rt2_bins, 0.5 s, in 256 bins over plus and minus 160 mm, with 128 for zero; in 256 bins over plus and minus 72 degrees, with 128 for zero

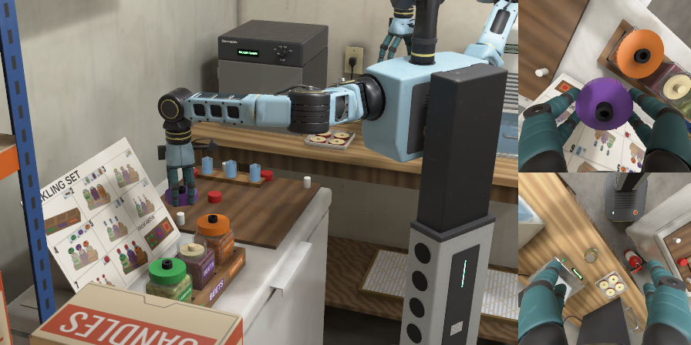R 347 -218 358, 0 0 -100, 0 100 0, 112, tips 19 -66 131, 19 66 131, -19 66 131, -19 -66 131. L 168 655 195, 0 0 -100, -93 37 -1, 63, tips 19 39 131, 19 -40 131, -19 -40 131, -19 39 131. Base. Camera -1202 1355 905, 76 -51 -40, -56 -83 0

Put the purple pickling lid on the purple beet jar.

0 128 128 128 128 128 128 0 128 128 128 128 128 128 128 128 128 128 128 128 40 160 126 128 128 179 145 128 128 128 128 128 128 128 128 128 128 128 128 128 128 128
